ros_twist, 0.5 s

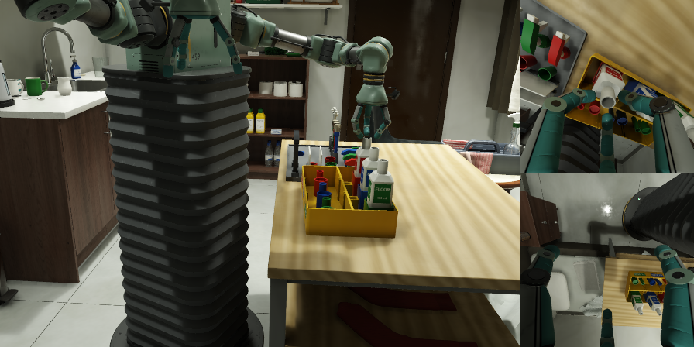R 338 -345 438, 0 0 -100, 0 100 0, 142, tips 0 -82 147, 71 41 147, -71 41 147. L 510 277 202, -1 -2 -100, 100 -8 -1, 38, tips 0 27 146, 24 -14 146, -24 -14 147. Base. Camera 907 -1081 525, -47 82 -31, 87 50 1

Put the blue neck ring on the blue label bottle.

right_twist: {linear: {x: 0.000, y: 0.000, z: 0.000}, angular: {x: 0.00, y: 0.00, z: 0.00}}
right_gripper: {position: 0.142}
right_thumb: {thumb_x: 0.000, thumb_y: 0.000, thumb_z: 0.000}
right_index: {index_x: 0.000, index_y: 0.000, index_z: 0.000}
right_middle: {middle_x: 0.000, middle_y: 0.000, middle_z: 0.000}
left_twist: {linear: {x: 0.000, y: 0.000, z: 0.000}, angular: {x: 0.00, y: 0.00, z: 0.00}}
left_gripper: {position: 0.112}
left_thumb: {thumb_x: 0.000, thumb_y: 0.084, thumb_z: 0.007}
left_index: {index_x: 0.074, index_y: -0.044, index_z: 0.007}
left_middle: {middle_x: -0.074, middle_y: -0.044, middle_z: 0.006}
cmd_vel: {linear: {x: 0.000, y: 0.000}, angular: {z: 0.000}}
